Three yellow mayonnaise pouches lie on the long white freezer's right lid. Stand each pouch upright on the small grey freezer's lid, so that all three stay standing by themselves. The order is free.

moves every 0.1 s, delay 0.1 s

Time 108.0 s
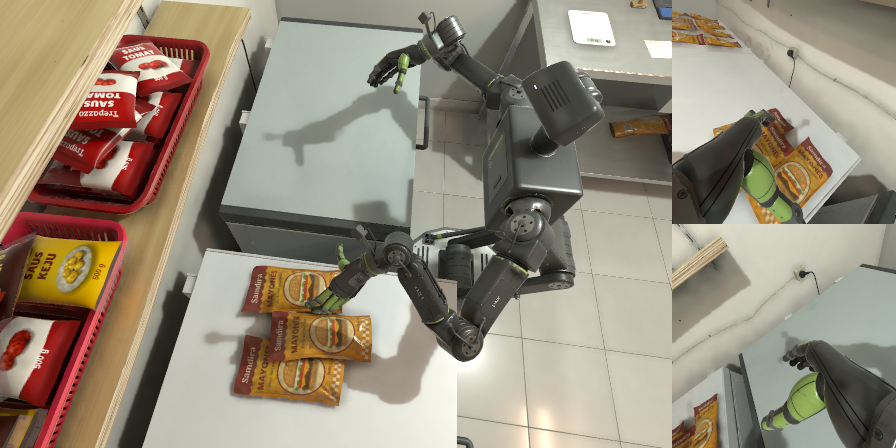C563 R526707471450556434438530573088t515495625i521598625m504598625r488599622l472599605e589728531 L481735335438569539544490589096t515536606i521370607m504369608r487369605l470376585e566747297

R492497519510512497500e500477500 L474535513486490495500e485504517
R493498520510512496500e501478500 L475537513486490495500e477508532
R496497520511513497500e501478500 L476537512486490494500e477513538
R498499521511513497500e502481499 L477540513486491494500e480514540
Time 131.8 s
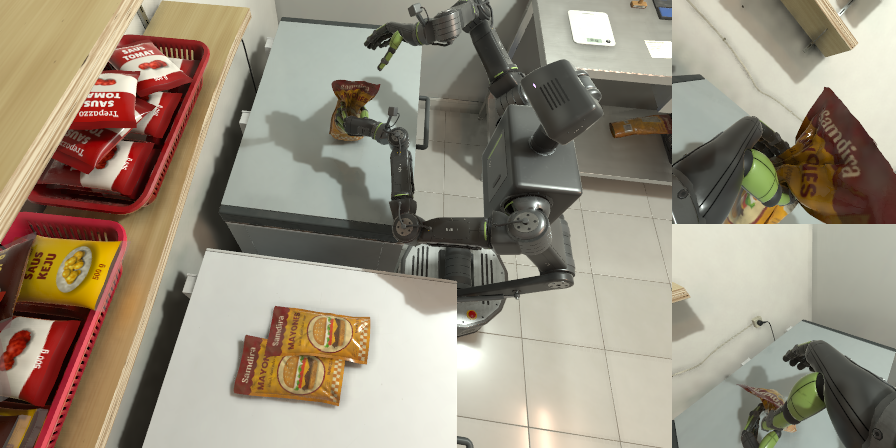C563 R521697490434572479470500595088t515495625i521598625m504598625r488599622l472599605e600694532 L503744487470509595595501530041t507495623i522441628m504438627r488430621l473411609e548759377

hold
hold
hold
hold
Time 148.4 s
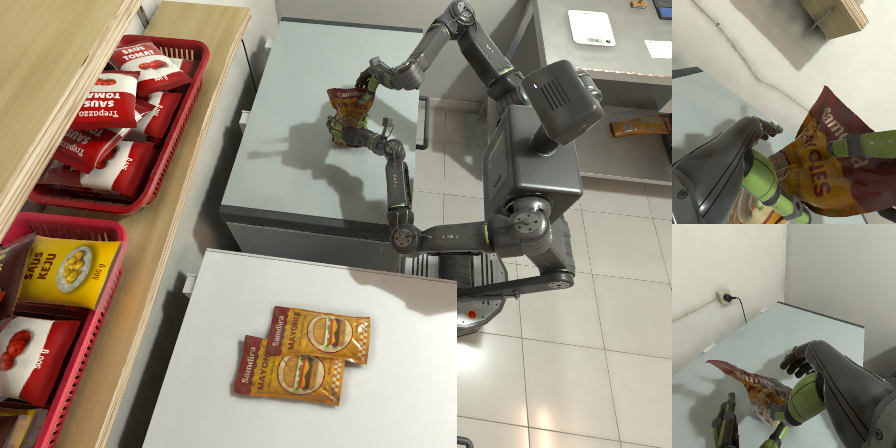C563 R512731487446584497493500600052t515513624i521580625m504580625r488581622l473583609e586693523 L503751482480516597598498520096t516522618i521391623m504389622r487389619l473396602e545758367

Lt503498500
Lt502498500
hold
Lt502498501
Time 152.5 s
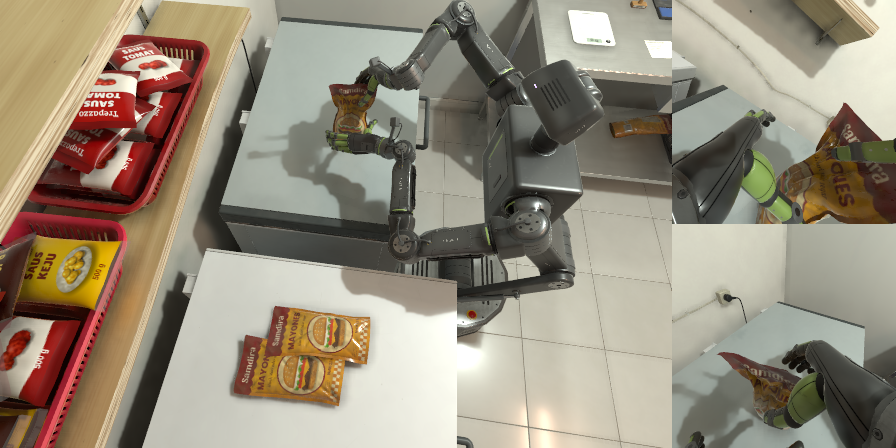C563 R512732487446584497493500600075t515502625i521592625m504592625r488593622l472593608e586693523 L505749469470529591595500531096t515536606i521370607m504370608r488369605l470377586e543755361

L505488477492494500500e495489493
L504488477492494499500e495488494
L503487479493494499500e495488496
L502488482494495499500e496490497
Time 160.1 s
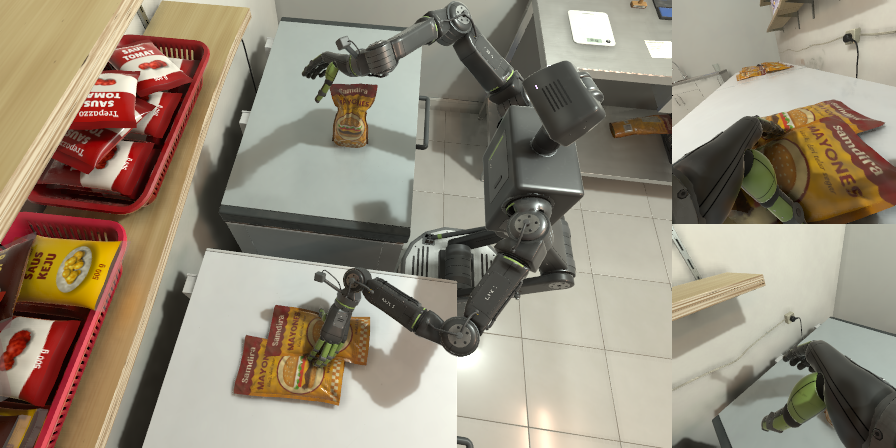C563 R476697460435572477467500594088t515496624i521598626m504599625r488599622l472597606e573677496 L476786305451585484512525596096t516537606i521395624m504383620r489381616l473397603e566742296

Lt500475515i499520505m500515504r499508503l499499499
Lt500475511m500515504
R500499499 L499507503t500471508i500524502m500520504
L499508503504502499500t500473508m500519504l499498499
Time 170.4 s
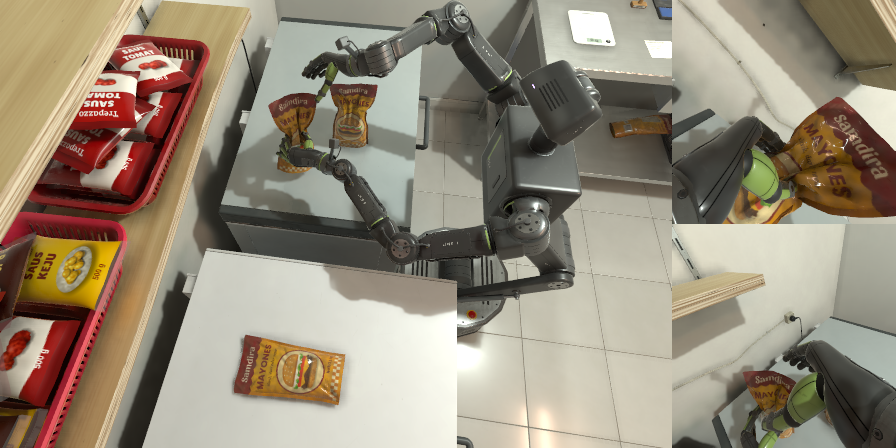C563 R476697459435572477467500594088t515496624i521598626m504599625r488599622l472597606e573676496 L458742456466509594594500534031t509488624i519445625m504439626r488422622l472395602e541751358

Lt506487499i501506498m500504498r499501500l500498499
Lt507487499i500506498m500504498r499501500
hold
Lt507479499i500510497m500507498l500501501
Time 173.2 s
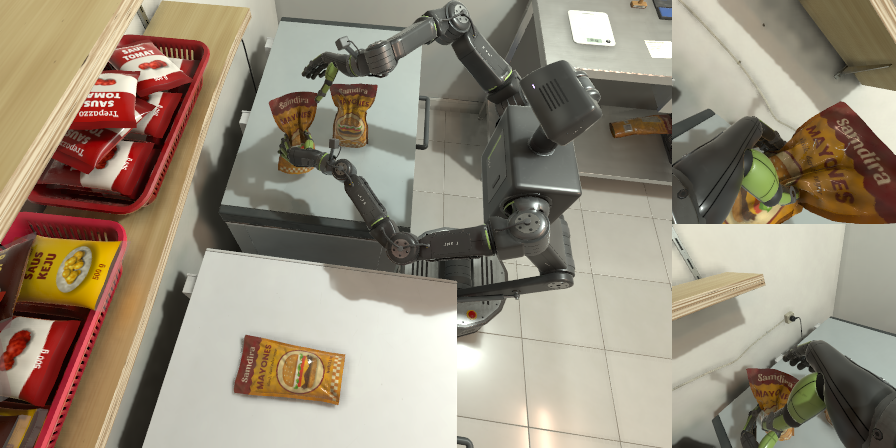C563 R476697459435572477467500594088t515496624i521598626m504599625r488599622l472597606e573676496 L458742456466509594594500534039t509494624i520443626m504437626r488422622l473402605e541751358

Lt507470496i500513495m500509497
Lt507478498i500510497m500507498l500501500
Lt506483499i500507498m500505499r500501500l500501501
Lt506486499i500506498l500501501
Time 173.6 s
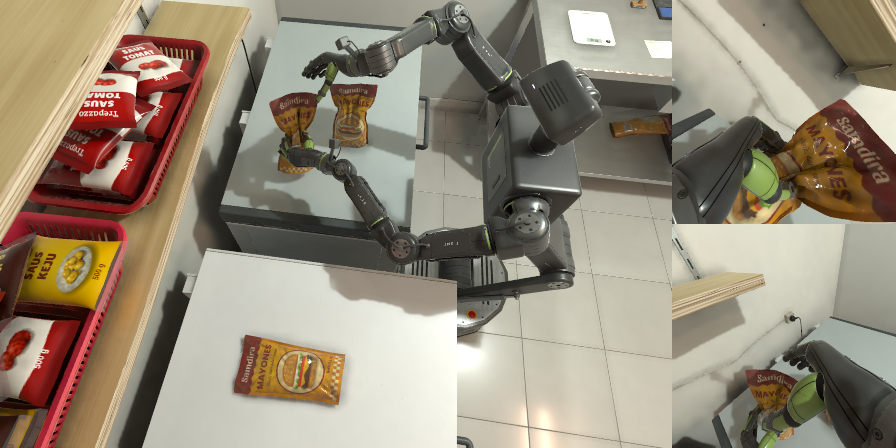C563 R476697459435572477467500594088t515496624i521598626m504599625r488599622l472597606e573676496 L458742456466509594594500534033t509489624i521444626m504438626r488423621l472405607e541751358

Lt506488499i500506498m500504498r500500501l500501500
Lt507486500l500499500
Lt507482500m500506498r500501500l500501501
Lt507475499i499511496m500508497l500502501
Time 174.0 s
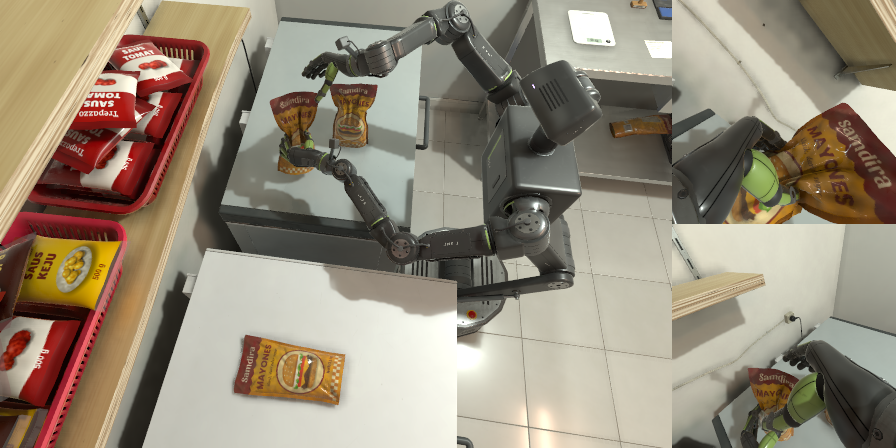C563 R476697459435572477467500594088t515496624i521598626m504599625r488599622l472597606e573676496 L458742456466509594594500534043t508497624i521442627m504436627r488421622l473407608e541751358

Lt508467497i499515495m500510497r500503499l500501501
Lt508463496i499516494m500510496r500503499l500504501
Lt508466495l500501500
Lt507473497i500512496m501508497r500502500l500501500
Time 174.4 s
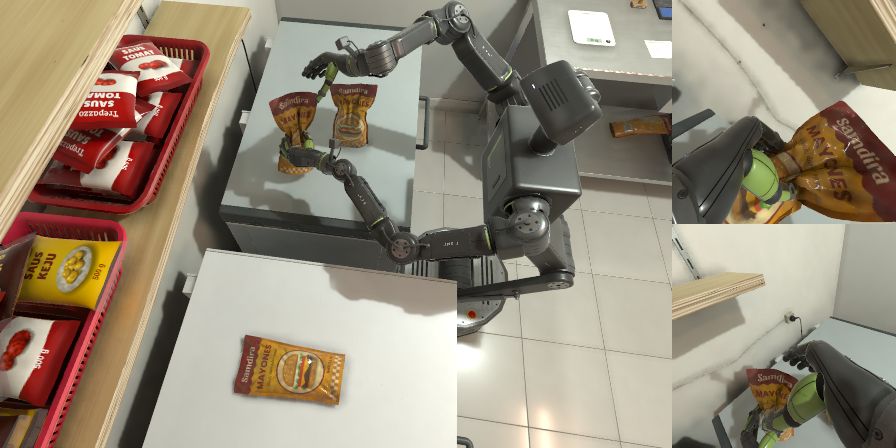C563 R476697459435572477467500594088t515496624i521598626m504599625r488599622l472597606e573676496 L458742456466509594594500534033t509490624i520445626m503439626r488423621l473411609e541751358

Lt507481498i500508497m501506498
Lt506485499i500506498m501505498r500501500l500498500
Lt506487499i500505498m500504498
Lt506487499
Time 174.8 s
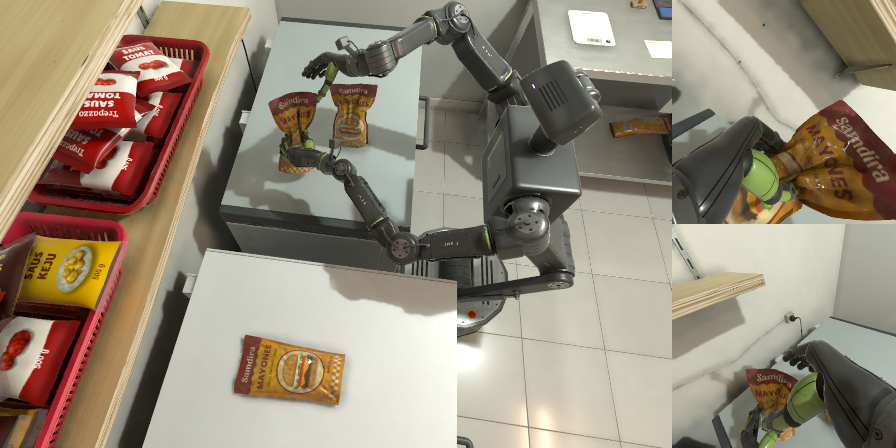C563 R476697459435572477467500594088t515496624i521598626m504599625r488599622l472597606e573676496 L458742456466509594594500534037t510493624i520443626m504438626r488423621l473411609e541751358

Lt506485500m500505498r500501500
Lt506480500i500509497m500506498r500501500l500502501
L502497499501500499500t506476499i500511497m500507498
L502500499501500497500t507468497i500514495m500509497r500502500
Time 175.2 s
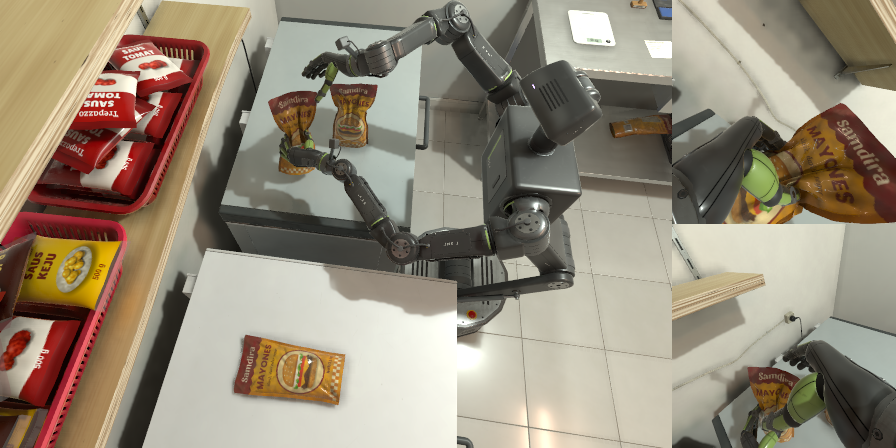C563 R476697459435572477467500594088t515496624i521598626m504599625r488599622l472597606e573676496 L458742456466509594594500534042t509497624i520442626m504437626r488422621l473410609e541751358

L502502499501500496500t508463495i500516494m501510496r500503500l500501500
L502502499502500497500t507466496
L502502499502500498500t507474497i499511496m501508497l500499500
L502502499t506482498i499508497m500506498
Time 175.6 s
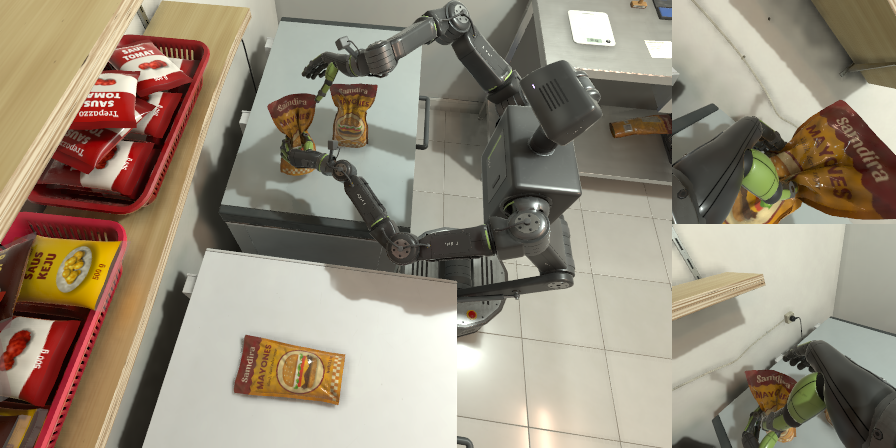C563 R476697459435572477467500594088t515496624i521598626m504599625r488599622l472597606e573676496 L458745456467508594594495534031t510488624i521445625m504439626r488423622l473412610e541752358

L501502499500500499500t506485499i499506498m500505498
L501502499t506487499i500505498m500504498r500501500
L502502499t506487500i500505499m500504499
L502502498r500501500
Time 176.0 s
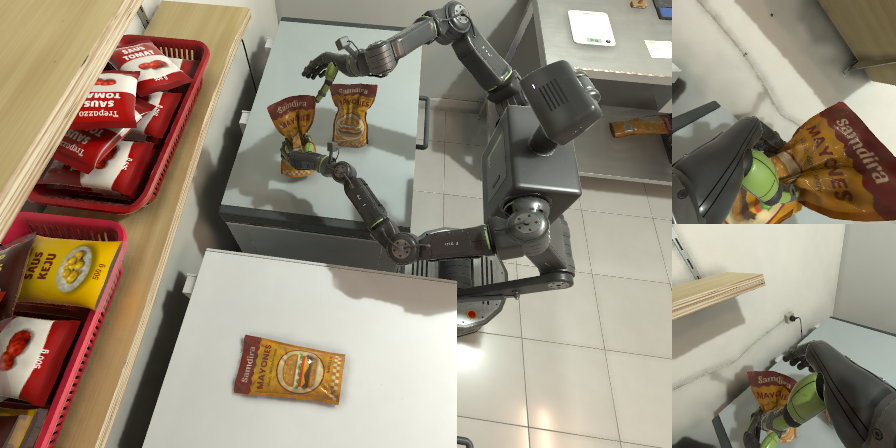C563 R476697459435572477467500594088t515496624i521598626m504599625r488599622l472597606e573676496 L457747456467509594594495534040t509494624i520442626m504437626r488423622l473410609e541753359

L502502499t506480500i500509497m500506498
L502502499t507474499i500513496m500508497r500502499
L502502499t507467497i500516494m500510496r500503499
L502502499t507466496i500515494
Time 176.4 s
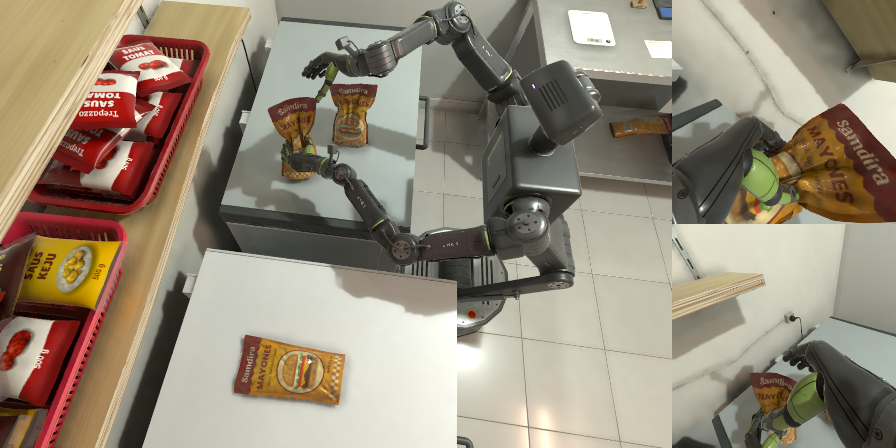C563 R476697459435572477467500594088t515496624i521598626m504599625r488599622l472597606e573676496 L458750456467509594594495534040t509495624i520443626m504437626r488422622l473410609e542755359

L502502499e500500502
L502502499t507476497i500510496m501507497r500502500e500499501
L502502499t507482499i500507498m501506498r500501500e500500502
L502502499t506485499i500505498m500505498
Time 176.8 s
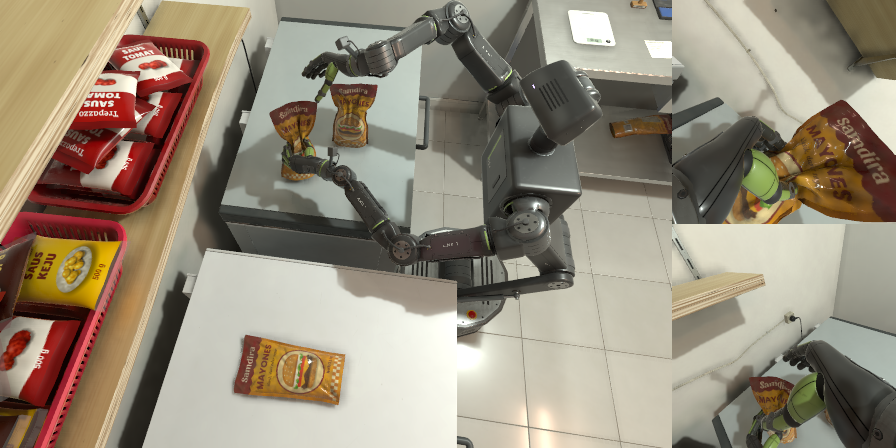C563 R476697459435572477467500594088t515496624i521598626m504599625r488599622l472597606e573676496 L458752456467509594594495534033t509490624i521445625m504439626r488423621l473410609e543756359

L502502499t506487500i499505499m500504499
L502503499t506486499i499506498l499499500
L502496499t506483500r500501500
Lt505477498i500511496m500507497l499500500
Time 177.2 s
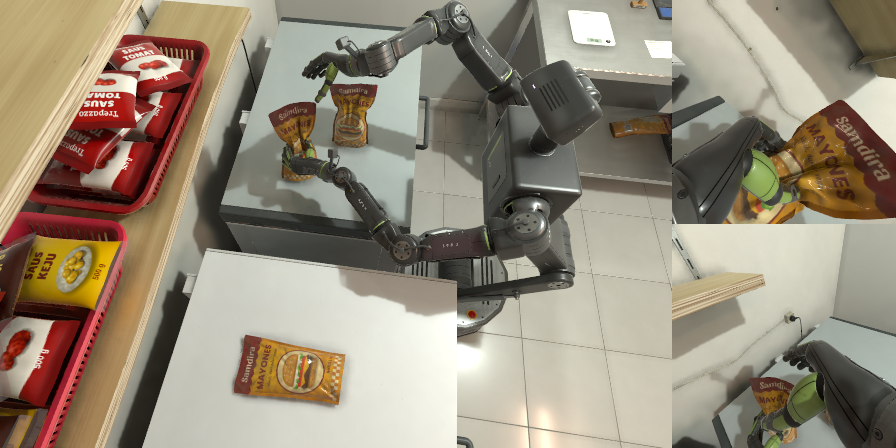C563 R476697459435572477467500594088t515496624i521598626m504599625r488599622l472597606e573676496 L458754456467509594594495534042t511496624i521441627m504437627r488422622l473410609e543757360

Lt505474498i500512496m500508497
hold
Ll500501500
hold
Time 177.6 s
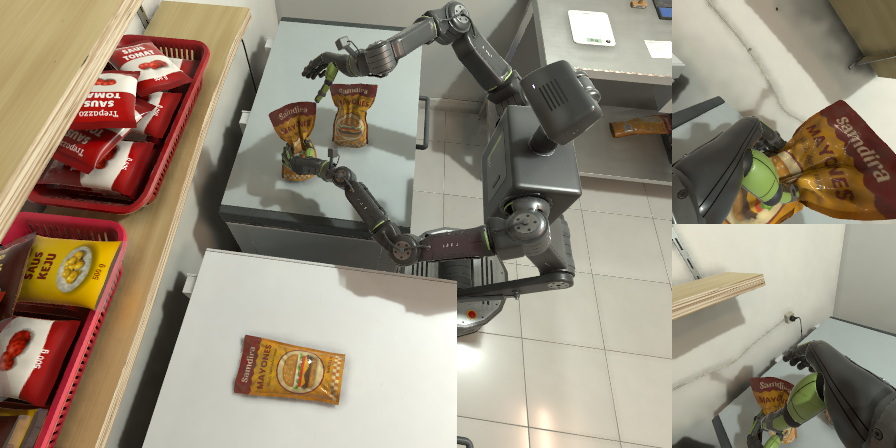C563 R476697459435572477467500594088t515496624i521598626m504599625r488599622l472597606e573676496 L458753456467509594594495534038t510494624i521443626m504437626r488422622l473410609e543757360

Ll500502501
Lt506478499i499509497
Lt506479499m500507498
Lt506480499m500506498l499500500
Li500509497
Li500508497
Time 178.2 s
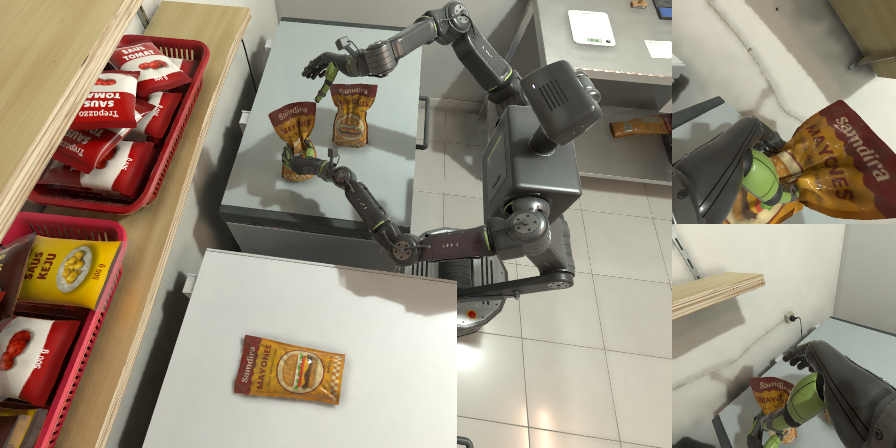C563 R476697459435572477467500594088t515496624i521598626m504599625r488599622l472597606e573676496 L458753456467509594594495534039t510494624i520443626m504437627r488422622l473410609e543757360

R501499498t500502500i500501500r500497500 Lt505481500l500501500
R497501496500500499500t500507501i500498500m500498500 L502498496501501500500
R493505493501501498500t500502500i500501500m500499500r500498500 L502498493t506480499
R489510489501502498500t500507501i500497500m500497500 L502499490502501500500t506474498i500511497m501508497l500502501
R487514488501502497500t500499500i500501500m500499500 L503499489t506467496i500515495m501510496r500503500l500503501
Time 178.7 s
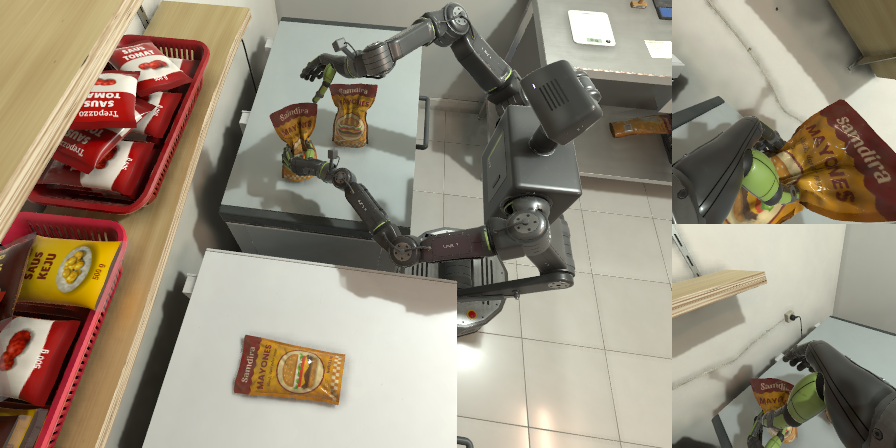C563 R474699458436573478467500595083t515500625i521597626m504598625r488596622l472597606e572677493 L458753455467508594594495533041t510495624i520442626m504437627r488422622l472410609e543757358

R489517490501501497500t500505500i500497500m500498500 L503499489502501500500t506466495i500516494
R493520493501501497500t500496499i500499499 L503499490502501500500t506471496i499513495m500509496l500501500
R496522496501502497500 L503499490502501500500t505479498i499509497m500506497
R498522497501502497500 L503499491t504484499i499506498m500505498
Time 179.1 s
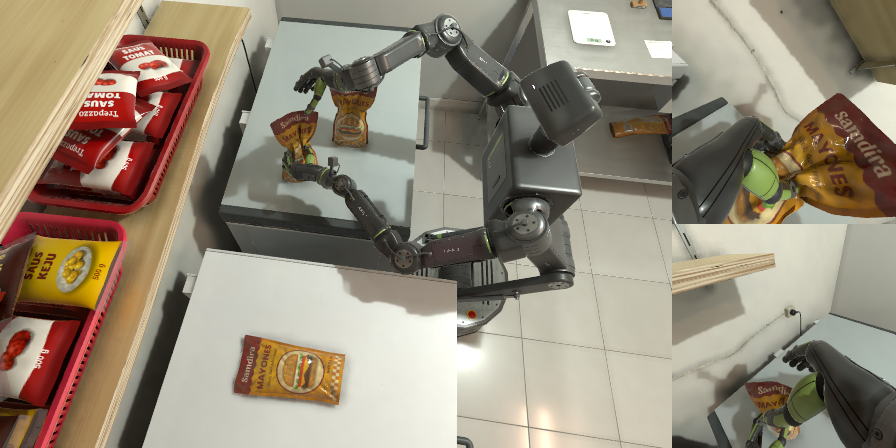C563 R469707454439577480469500595078t515502625i521595626m504596625r488596622l472597606e566680487 L458754450469505595595494532032t511489624i521446625m504439626r488423622l472412609e544759354

R499522498501502497500i500501500 L502499492501501500500t504487499i500505498m500504498r499501500l500501500
R500523498501502497500 L503499494t504488499i501505498
R500523499501501497500 Lm500505498
R501523499502501496500 L502498499500500500500t503482500i500508498m500506498r500502499l500501500
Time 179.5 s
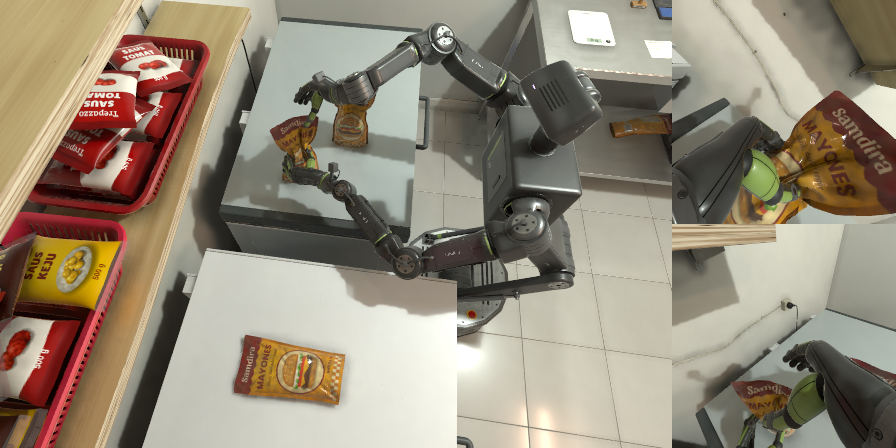C563 R467718453442580483473500596083t515498624i521596625m504596625r488596622l472597606e563684484 L459754447470504595595494530041t512495624i520442626m504437627r487422622l473412609e545761351

R501523500501502496500 Lt503476499i499511497m500508497
R501522500501502497500 Lt504471498i499513496m500509497r500503499l500501500
R502517500501501498500 Lt504467496i499515494m500510496l500502500
R502511499 Lt504470496i500513495
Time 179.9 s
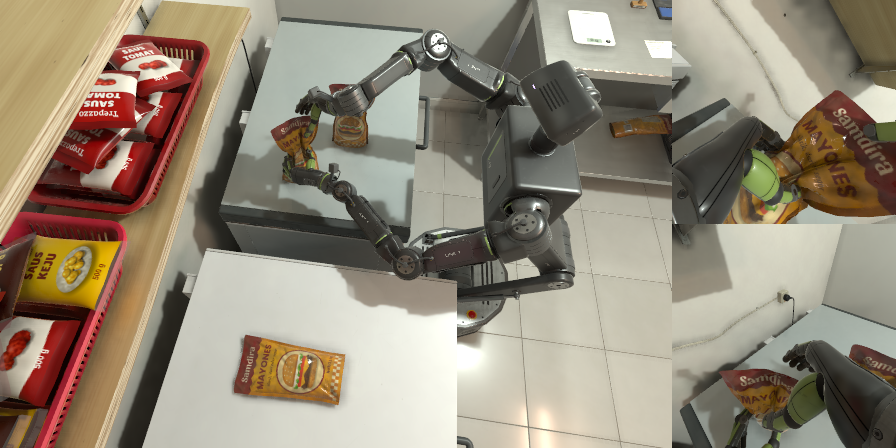C563 R467728453446583486475500597083t515498624i521596625m504596625r488596622l472597606e561688483 L459754447470503595595494531039t512494624i521443626m504437627r488421622l473413609e546761351

R502504499500501499500 L502498499t504475497i500511496
Lt503481498i500507497m501506497r500502500l500502501
R502498500500500500500 Lt503485499i500506498m501505498r500501500
Rt500509500i500491500m500492500r500492500l500486504 Lt503487499i500505498
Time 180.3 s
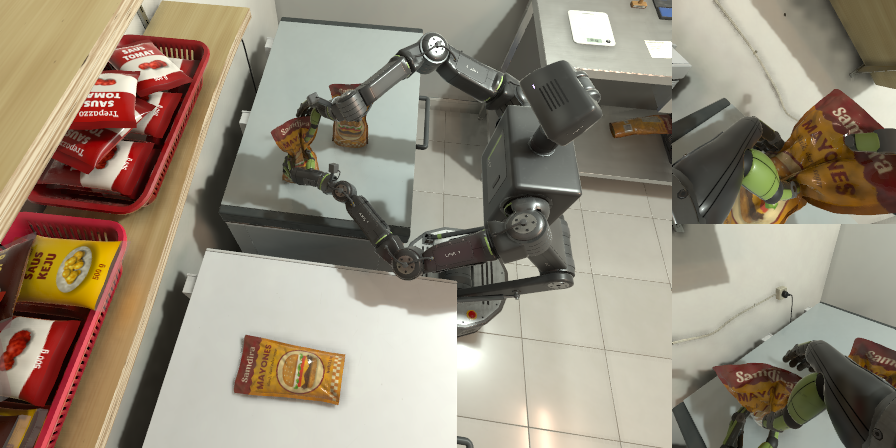C563 R467732453448584487476500597083t515498624i521596625m504596625r488596622l472597606e560690482 L459755447470503595595494530034t512490624i521445626m504438626r488422622l473413609e546761351

Rt500513500i500487500m500488500r500489500 Lt503487500i500506499r500501500l499500500
Rt500513500i500488500m500488500r500489500 Lt503483499i500507498
Rt500503500i500499500m500499500l500499500 Lt503477499i499510497m500507498
Rt500512500i500494500m500497500r500494500l500499500 Lt504470497i499514495m500509496r500503499l500501500
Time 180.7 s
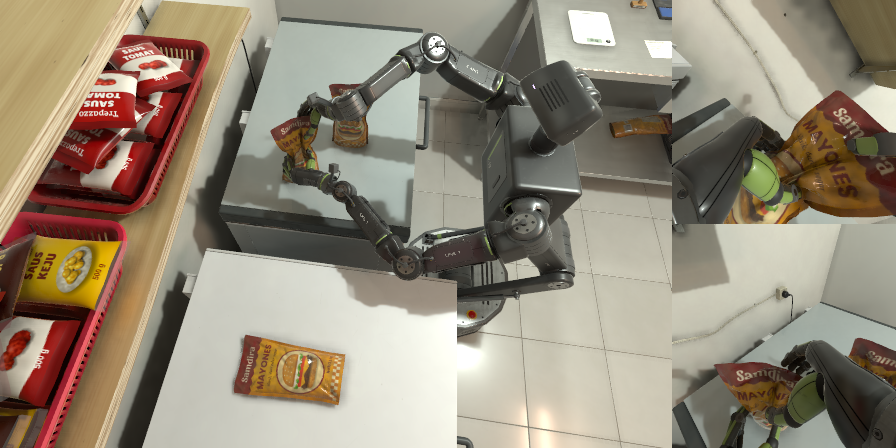C563 R467732453448584487475500597061t515509624i521585625m504585625r488586622l472584610e560690483 L459755447470503595595494531042t512496624i521442627m505436627r488421622l472413609e546761351

Rt500500501i500499500m500499500r500496500 Lt504466496i499515494m500510496
Rt501511499i500493499m500495499 Lt504469496
Rt500499500i500499500m500499500 Lt504474497i500511496l500502500
Rt500509499i500495500m500498500 L501498500500500501500t504478497i500508497m500507497
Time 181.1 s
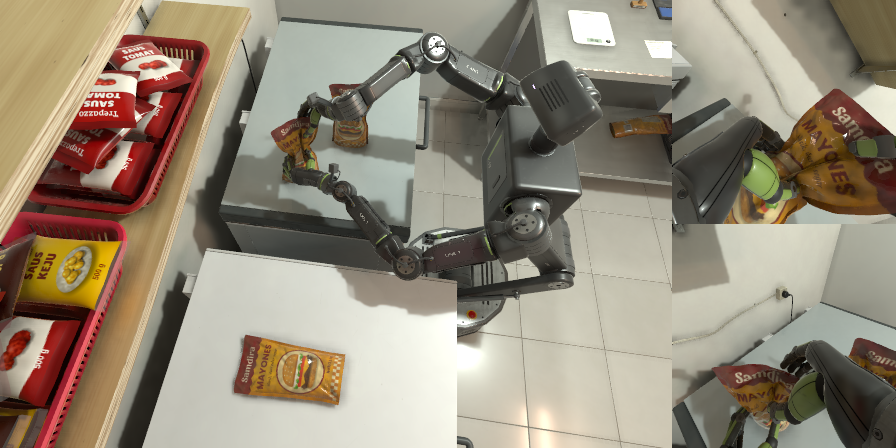C563 R467732453448584487475500597052t515514625i521581625m504583625r488581622l472583609e560690483 L459755447470503595595494531033t512489624i521445625m504438626r488422621l472413609e546761351

Rt499496500i500501500 Lt503482498i500500499m500501498l500504501
Rt500496500i500501500 L502498500t503488499i500488500m500493499l500507501
Rm500499500 Lt502491500i500483500m500489499l500509500
Lt502489500i500486499m500491499r500504500
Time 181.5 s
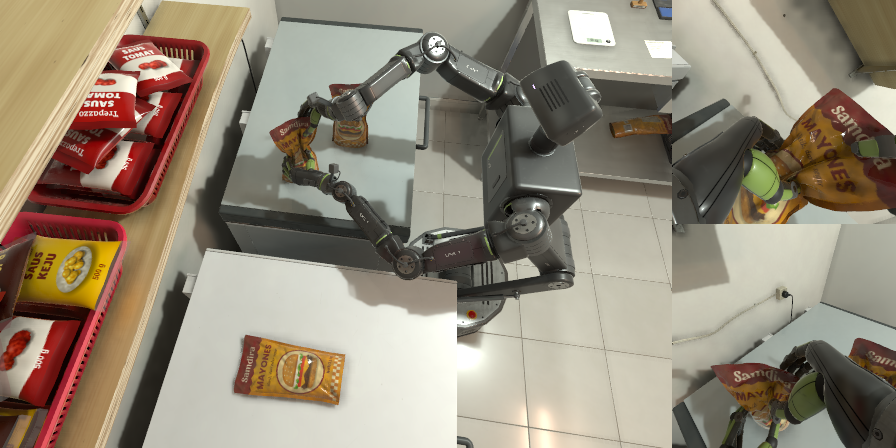C563 R467732453448584487475500597049t515516624i521579625m504581625r488581622l472583609e560690483 L459755447469503595595495531041t513492624i521438626m504433626r488421621l472415609e546762352

Lt502484500i500492499m500495499l501507500
Lt501491500i501505499m500503499r500508500l501503500
Lt502481498i501514498m500508498r500504500l501503500
Lt502469495i500521496m500512497r500504499
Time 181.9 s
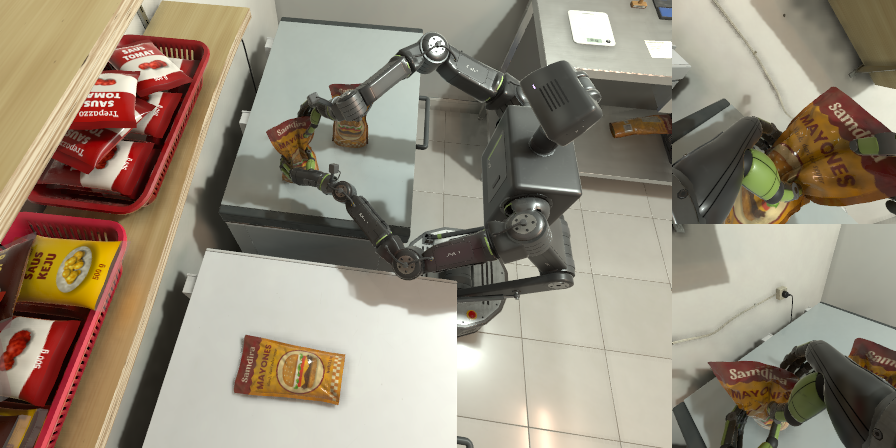C563 R467732453448584487475500597052t515514624i521580625m504580625r488581622l472583609e560690483 L459755447470503595595495531057t514494625i520422625m504422626r488422622l471419609e546762352

Lt503459492i500521495m500512497r500505499l501504501
Lt503463493i500516496
Lt503478497i500505499m500502499r500502500l501503501
Lt502497500i501491501m500494500r500497500l501500500
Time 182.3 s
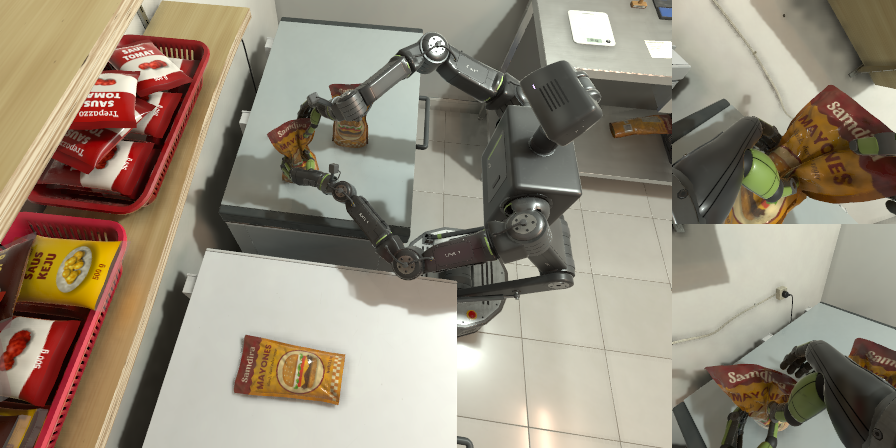C563 R467732453448584487475500597052t515514624i521580625m504580625r488581622l472583609e560690483 L459755447470503595595495531035t514482624i520436624m504430625r488423621l471418609e546762352

Lt501505501i501484502m500490501r500495500l501499500
Lt501502500i501487501m500492501
Lt501495500i501492500m500495500
Lt502497500i501490499m501491499r500495500l502497500
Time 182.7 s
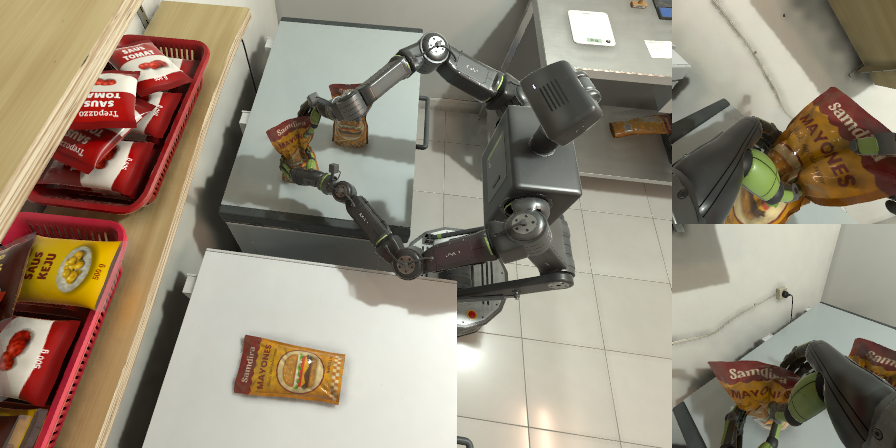C563 R467732453448584487475500597052t515514624i521580625m504580625r488581622l472583609e560690483 L459755447470503595595495531062t514496624i520419626m504419626r488417622l471414609e546762352

Lt502495500i501492499m501492499r500495500
Lt502501500i501487499m501487499r500489499l502493498
Lm500493500r500491499
Li501493500m500498501l502497499
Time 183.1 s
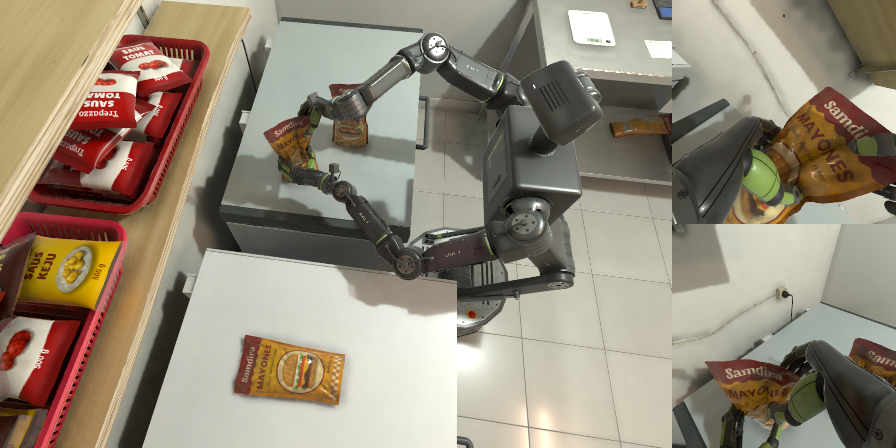C563 R467732453448584487475500597052t515514624i521580625m504580625r488581622l472583609e560690483 L459755447470503595595495531076t514499624i521407625m504409625r487408621l472408608e546761352

L501499499t502498501i500498500
Lt502504501i500494500m500496500r501494500l501497498
Lt502505501i500498501r501494500
Li499502501r500496500
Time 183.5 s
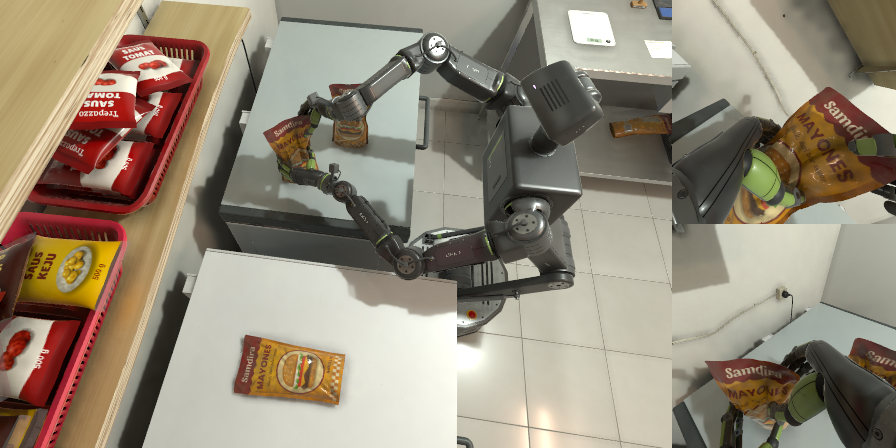C563 R467732453448584487475500597052t515514624i521580625m504580625r488581622l472583609e560690483 L459755447470503595595495530086t515502624i522398624m504405626r487400621l474404606e546761352

Li499503501r500502501l499496499
Lt500493501i499499500m500504500r500507501l498501501
Lt499499500i500496499m499500500r500503501l499501501
Lt499506498m500493500r500495500l499497498
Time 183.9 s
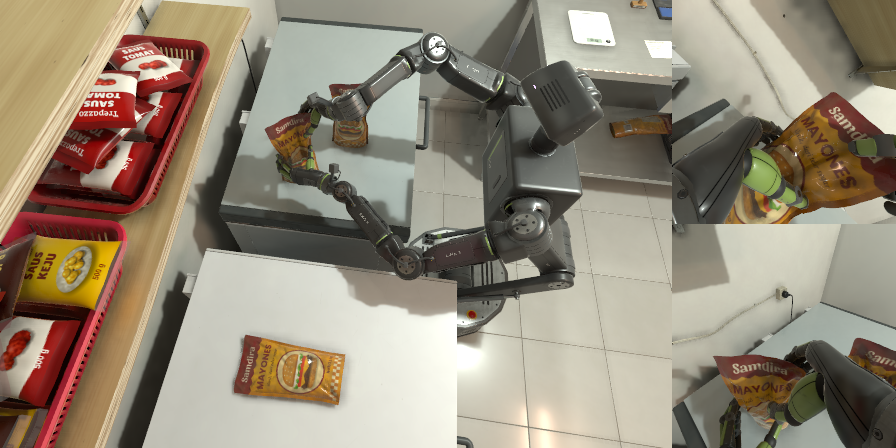C563 R467732453448584487475500597052t515514624i521580625m504580625r488581622l472583609e560690483 L459754447470503595595495530091t516506625i521398625m504401625r488399622l473400604e546761352

Lt498509498r500492500
Lt499507498m500494500r500495500
Lt500502499
Lt500505498i500491496m500494498r500494497l500494496
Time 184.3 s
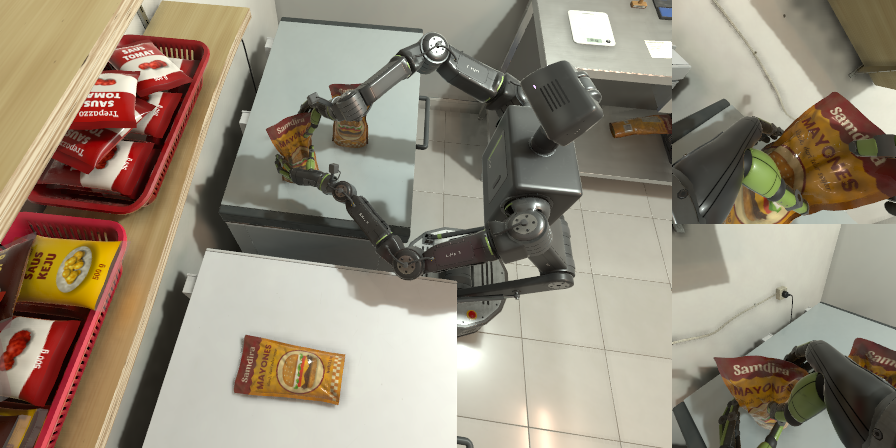C563 R467732453448584487475500597052t515514624i521580625m504580625r488581622l472583609e560690483 L459755447470503595595495531096t515513623i521398625m504395625r488394622l472397603e546761352

Lt500505497
Lt500504498m500495498
Lr500499499
hold
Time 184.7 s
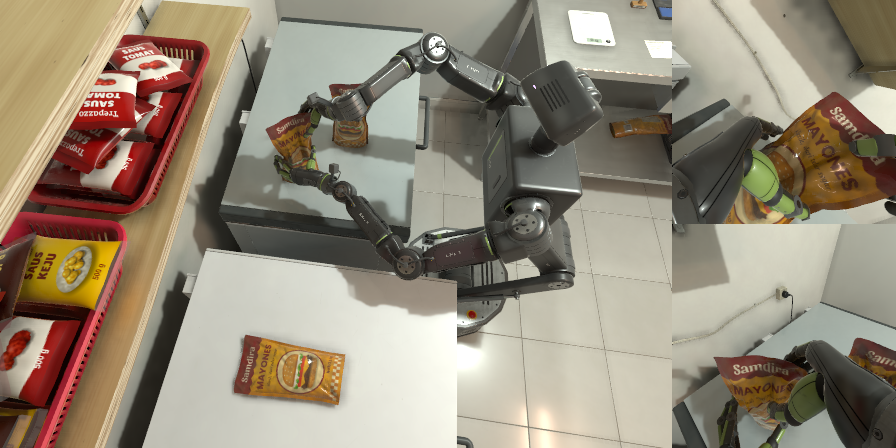C563 R467732453448584487475500597052t515514624i521580625m504580625r488581622l472583609e560690483 L459755447470503595595495531096t515517621i521394624m504389623r488388619l472391599e546761352

hold
Lt501501500
Lt500501500
Lt500505497i500490494m500494496r500494496l500495497
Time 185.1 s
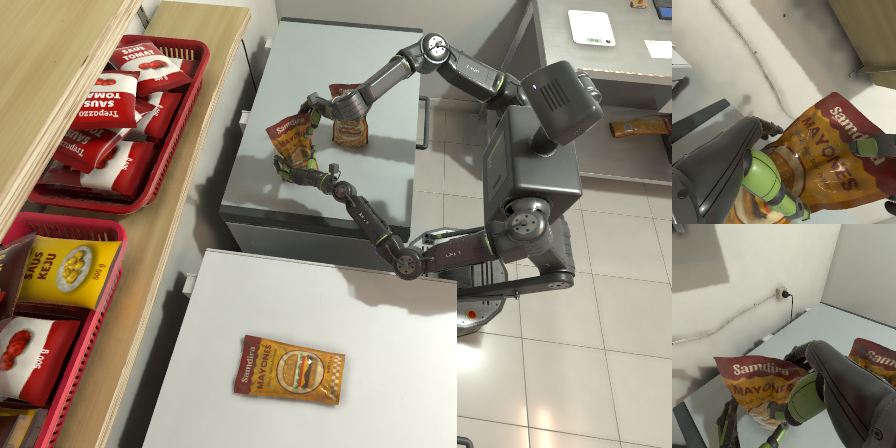C563 R467732453448584487475500597052t515514624i521580625m504580625r488581622l472583609e560690483 L459755447470503595595495531096t516517621i521393624m504389623r488388619l472391599e546761352

Lt498506496i500494496
Li501491494l500495497
Lt500503498i501495496r500498499
Li501495496
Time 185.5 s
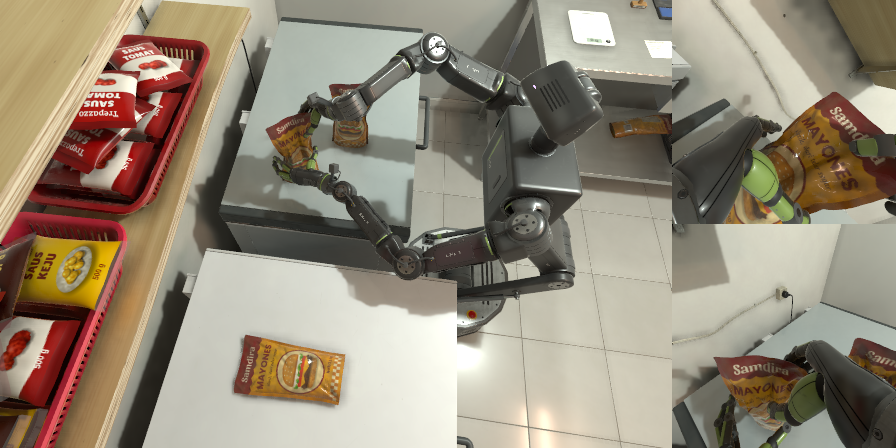C563 R467732453448584487475500597052t515514624i521580625m504580625r488581622l472583609e560690483 L459755447470503595595495531096t514523617i521387621m504383619r488383615l472386595e546761352

Lt501500500i500497498
Lt500505497i500492495m500494495r500494496l499495495
hold
Lt499505497i500495496r500495496
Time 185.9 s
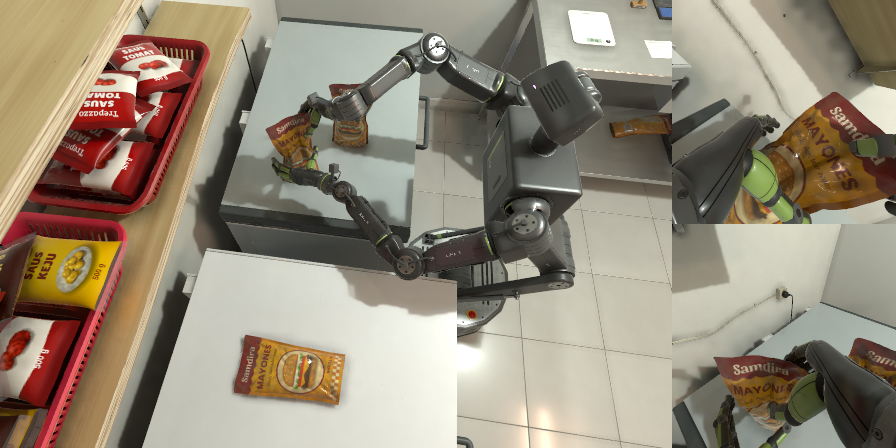C563 R467732453448584487475500597052t515514624i521580625m504580625r488581622l472583609e560690483 L459755447470503595595495531096t515526616i521380616m504380617r488379613l471383592e546761352

Lt500503498
hold
hold
Lt500505495i500494495m500494495r500494495l499495495
Lt500505495
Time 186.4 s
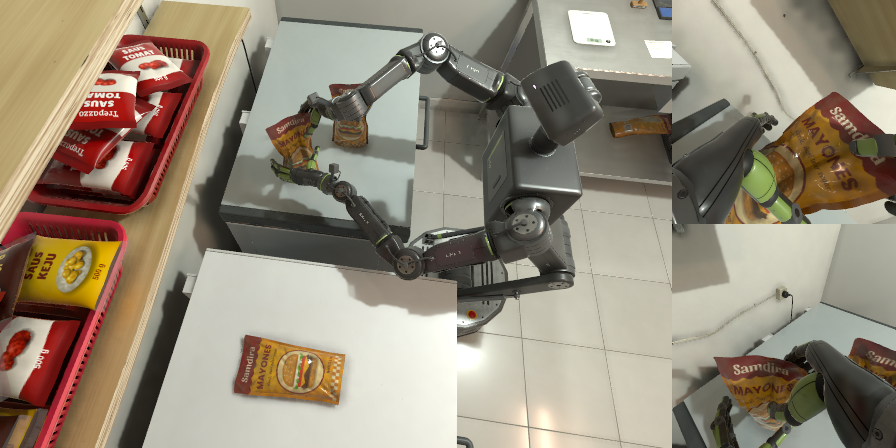C563 R467732453448584487475500597052t515514624i521580625m504580625r488581622l472583609e560690483 L459755447470503595595495531096t515530613i521377613m504377614r487376610l470380590e546761352

Ll499496495
Lt500502497i500498498m500498498
hold
hold
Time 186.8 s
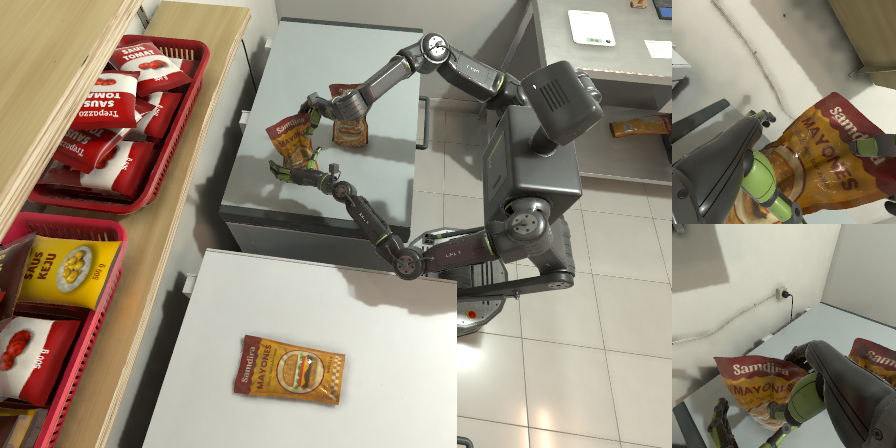C563 R467732453448584487475500597052t515514624i521580625m504580625r488581622l472583609e560690483 L459755447470503595595495531096t515536607i521371608m504371609r487370605l469376584e546761352

Lt500501499i500499499m500499499r500499499
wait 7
R501499500 L501499500
L501500501
R501499501
hold
R501499500
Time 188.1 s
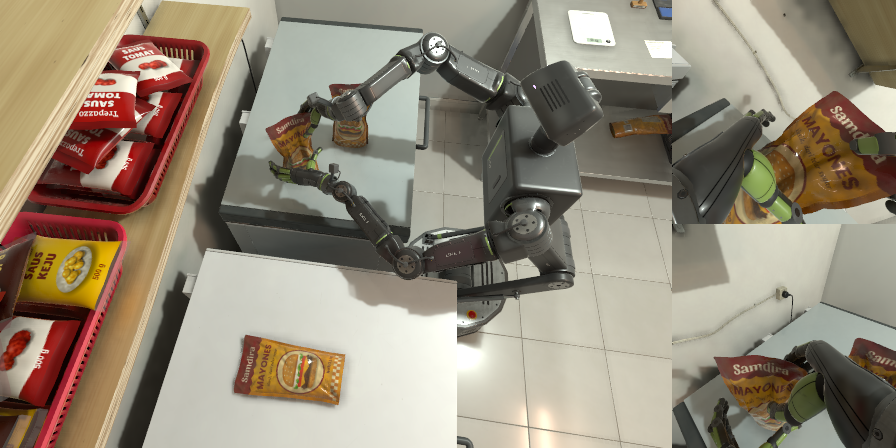C563 R467732453448584487475500597052t515514624i521580625m504580625r488581622l472583609e560690483 L459755447470503595595495531096t515536606i522370607m504370608r487369604l469376584e546762352

hold
Rt500499500i500501500m500501500r500501500l500501500
Rt500495500i500504500m500504500r500504500l500504500 L502498497499500500500
Rt500499500i500501500m500501500r500501500l500502500 L503498493498499500500
Rt500492500i500507500m500507500r500507500l501504500 L505497488496498499500e500499489
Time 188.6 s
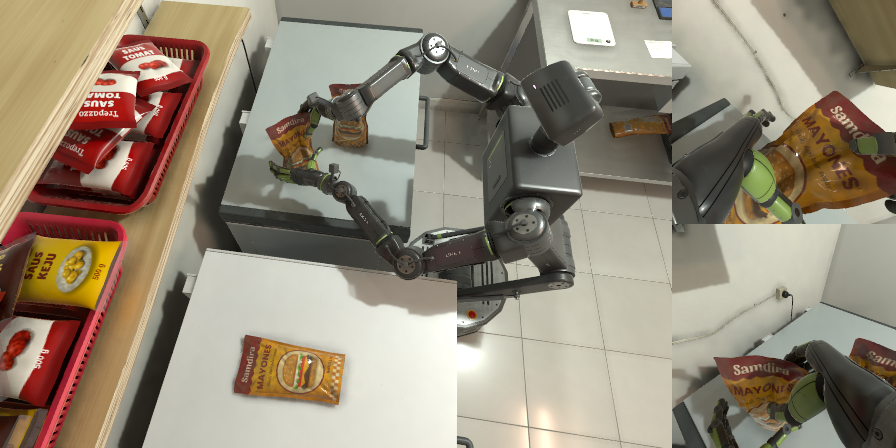C563 R467732454448584487475500597054t515513624i521582625m504582625r488582622l472585610e560690483 L459755447470504595595495531096t515536606i522370607m504370608r487369604l469376584e546761351

Rt500498500i500501500m500502500r500501500l501504499 L506497483494497499500e500497483
Rt500490500i500509500m500509500r500510500l500507498 L507495479493496500500e499493479
Rt500496500i500503500m500502500r500501500l500502499 L508493477493496500500e499490477
Rt500490500i500511500m500510500r500511500l500507497 L508492476492496500500e498488477
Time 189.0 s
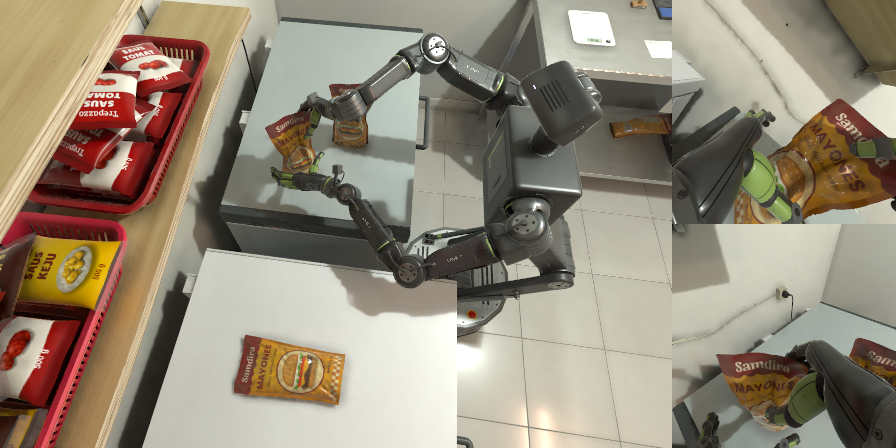C563 R467732453448584487475500597064t515507624i521586625m504587625r488587622l473589609e560690483 L461754440465512593593497535096t515536606i522370607m504370608r487369604l469376584e546760344

Rt500493500l500507497 L507491477492496500500e498487478
Ri500506500l500507498 L506489477492496499500
Rl499506498 L506488477492496499500
Rl499505498 L506488479492496500500
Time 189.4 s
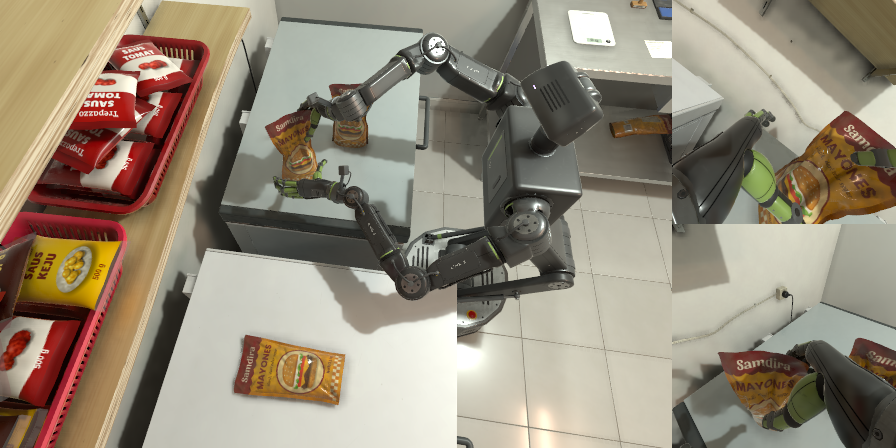C563 R467732453448584487475500597084t515497625i521597625m504596625r488597622l473593608e560690483 L464751429459523588591501542096t515536606i521370607m504370608r487369604l469376584e545754334

L505488482493497500500
L503490488495498500500
hold
hold
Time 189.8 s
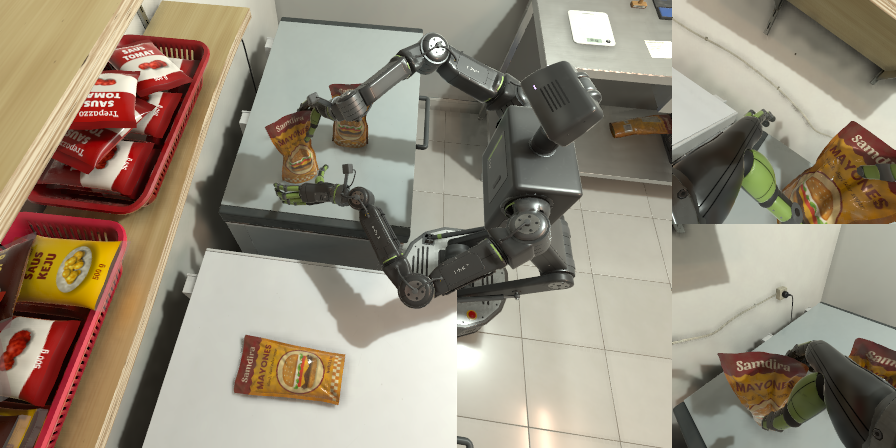C563 R467732453448584487475500597085t515497625i521597625m504597625r488598622l472598606e560690482 L465747421455532583589505546096t515536606i522370607m504370608r487369604l469376584e545750327

hold
hold
R502494501t500496500i500504500m500505500r500504500l500503498 L501497490498498499500
R503489501 L500495478497496498500e502489486
R505481501 L500494465496493496500e504486480
